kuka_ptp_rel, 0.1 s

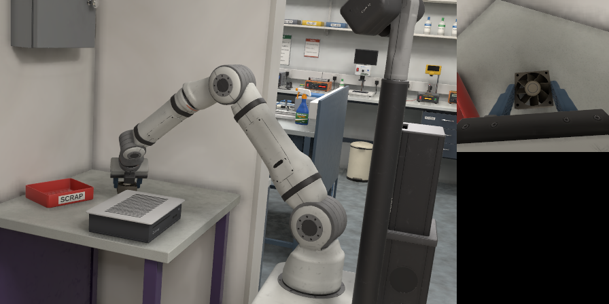R joints 12 36 94 -64 35 -83, 704 -249 42, 36 -60 -72, -85 -52 0, 59. Torso joints 389. Camera -110 1328 544, 29 -93 -21, -95 -31 8

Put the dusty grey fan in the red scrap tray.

PTP_REL {A1 0.00, A2 -0.51, A3 -0.21, A4 0.88, A5 0.34, A6 -1.08}
GRIP(49.1)
